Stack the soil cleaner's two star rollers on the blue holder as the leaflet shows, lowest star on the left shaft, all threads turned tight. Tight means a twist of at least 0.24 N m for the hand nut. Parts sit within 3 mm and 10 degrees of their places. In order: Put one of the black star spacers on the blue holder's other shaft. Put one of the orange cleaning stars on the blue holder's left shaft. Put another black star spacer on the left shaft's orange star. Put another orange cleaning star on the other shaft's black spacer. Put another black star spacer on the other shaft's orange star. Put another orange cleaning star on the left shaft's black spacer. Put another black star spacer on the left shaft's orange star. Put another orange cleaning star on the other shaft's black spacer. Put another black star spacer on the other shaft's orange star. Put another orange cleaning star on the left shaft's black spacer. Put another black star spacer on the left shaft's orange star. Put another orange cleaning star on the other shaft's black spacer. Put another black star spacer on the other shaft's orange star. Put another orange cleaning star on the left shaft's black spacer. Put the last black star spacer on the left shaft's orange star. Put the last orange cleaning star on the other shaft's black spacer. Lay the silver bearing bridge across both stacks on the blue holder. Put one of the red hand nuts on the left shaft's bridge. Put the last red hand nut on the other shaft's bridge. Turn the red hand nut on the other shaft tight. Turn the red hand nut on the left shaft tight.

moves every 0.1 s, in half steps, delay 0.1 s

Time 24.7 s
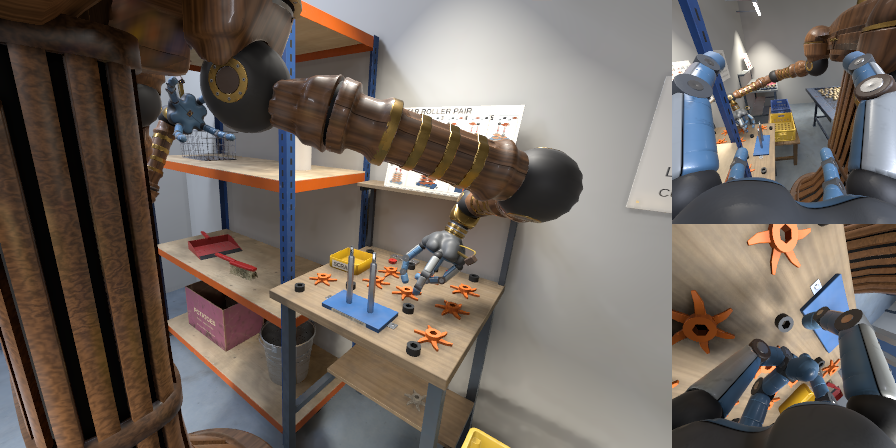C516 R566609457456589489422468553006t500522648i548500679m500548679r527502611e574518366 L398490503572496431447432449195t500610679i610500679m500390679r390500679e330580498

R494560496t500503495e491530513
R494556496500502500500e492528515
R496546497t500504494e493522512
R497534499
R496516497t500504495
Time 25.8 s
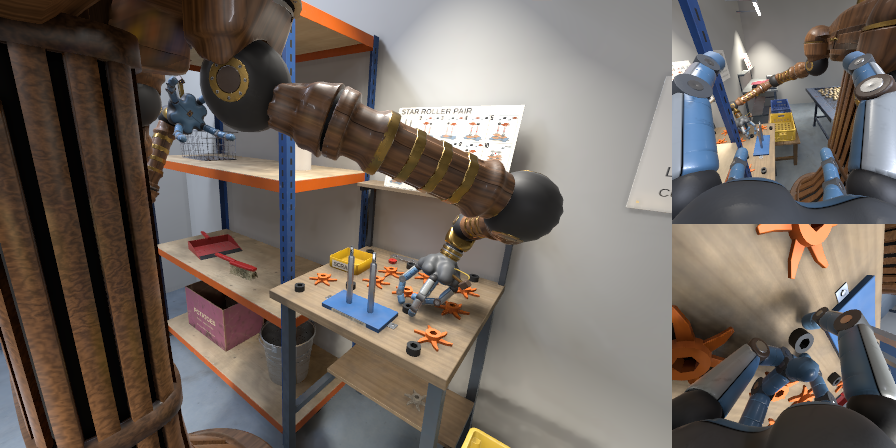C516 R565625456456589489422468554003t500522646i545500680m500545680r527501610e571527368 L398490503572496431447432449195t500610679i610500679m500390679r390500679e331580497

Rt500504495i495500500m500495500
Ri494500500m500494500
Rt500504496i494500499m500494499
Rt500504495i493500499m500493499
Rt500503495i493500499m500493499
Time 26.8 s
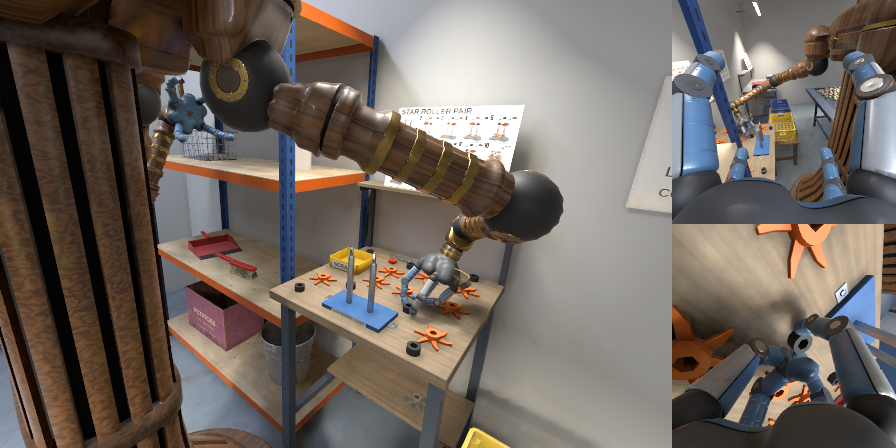C516 R565625456456589489422468554000t500522645i532499679m499533679r527501609e571527368 L398490503572496431447432449195t500610679i610500679m500390679r390500679e331580497

R496484497t500504496i493501497m502495497
R494468496500502500500t500504496i495503498m504495498
R487450491500506500500i498505499m505496498
R476436487500510500500t500503495i500507500m506496499e507472470
R468422485500512500500i501507501m507497499e507464461
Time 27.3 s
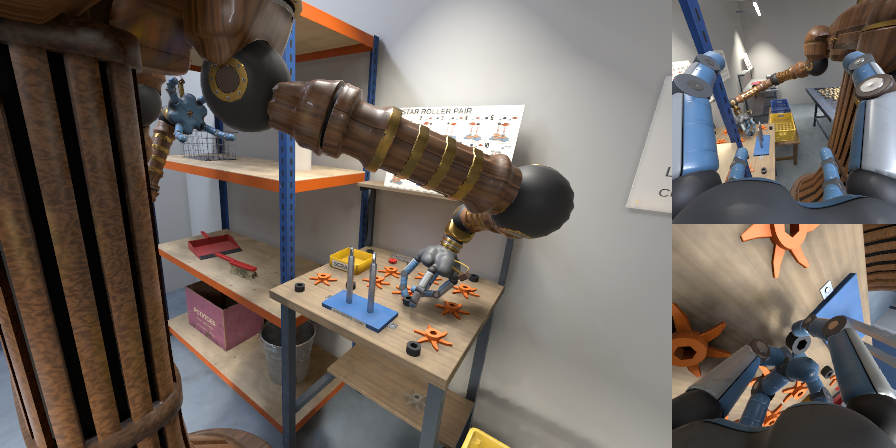C516 R562615455456589491424468557000t500523646i532499679m500532678r527502610e572522363 L398490503572496431447432449195t500610679i610500679m500390679r390500679e331580497

R465412484500514500500e506464457
R464410482499516503500e503466456
R463410483499516503500e502464459
R463410483499516503500e500466460
R462412481499516503500e499464462
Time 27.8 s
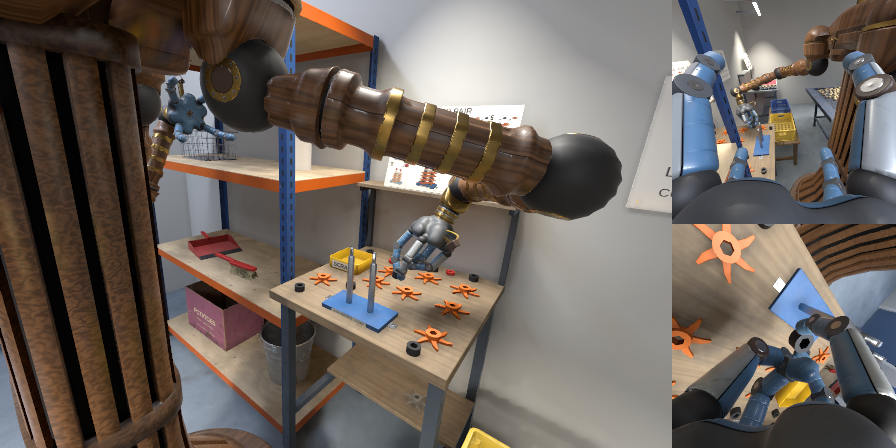C516 R552591451456590498434469568000t500522646i535501680m502533679r527501609e573512349 L398490503572496431447432449195t500610679i610500679m500390679r390500679e331580498

R458414483499518503500e498464459
R454418483502518504500e495468462
R446440482502514504500e493478463
R446464484499512503500
R454488489499510503500
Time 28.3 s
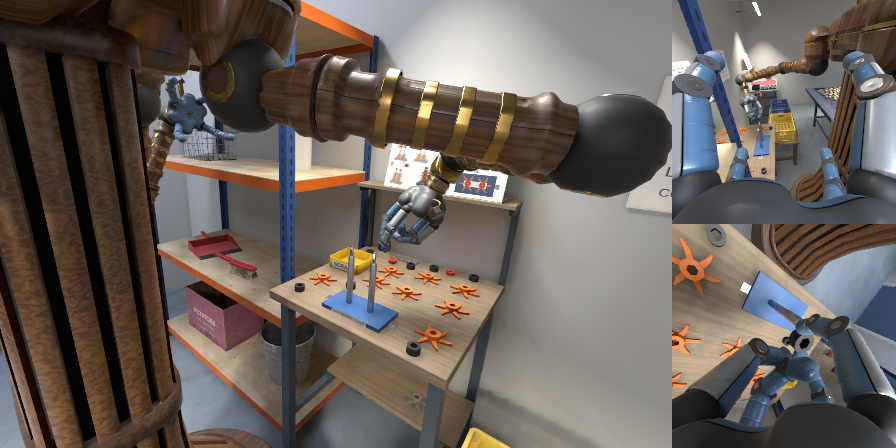C516 R539573446456590505445468577000t500522645i536501680m502533679r527501610e572503339 L398490503572496431447433449195t500610679i610500679m500390679r390500679e331580498

R470506493501506502500
R485508496
R495502498499500503500
hold
hold
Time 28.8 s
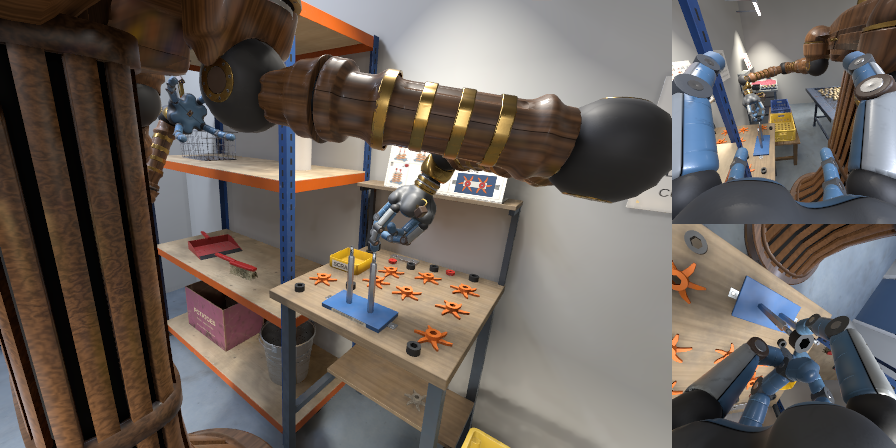C516 R535574446455589506447468579000t500522646i536501680m502533679r527501609e571505337 L398490503572496431447432449195t500610679i610500679m500390679r390500679e331580498

R501514502497496499500
R504532503495494498500
R502542504495496498500
R500546500e502514513
R497552499
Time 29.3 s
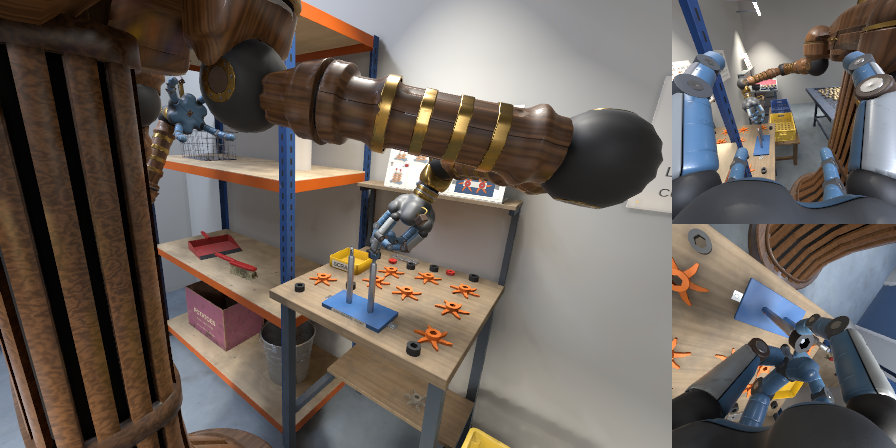C516 R536582446455589502445471578000t500522645i536501680m502533679r527501610e572507341 L398490503573496431447432449195t500610679i610500679m500390679r390500679e331580498

R498558496
R499570498
R499582498e492542511
R497588499e492542511
R499588498e489544510
